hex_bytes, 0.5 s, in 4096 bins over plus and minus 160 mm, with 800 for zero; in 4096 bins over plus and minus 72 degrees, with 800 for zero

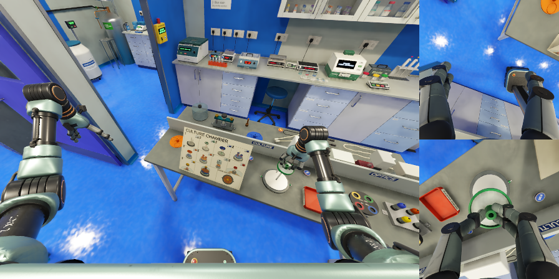R 402 627 378, 0 100 0, -70 0 71, 8, tips 0 -13 145, 12 13 146, -12 13 146. L -534 473 430, -3 100 9, 100 3 0, 126, tips 0 75 145, 12 -74 147, -12 -74 147. Base. Head 0 48. Camera 808, 0 75 67, 100 0 0

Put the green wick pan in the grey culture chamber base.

8007FD883800800800FFF800800800800800800800800800800800800800800800000800800800800800800800800800800800800800800
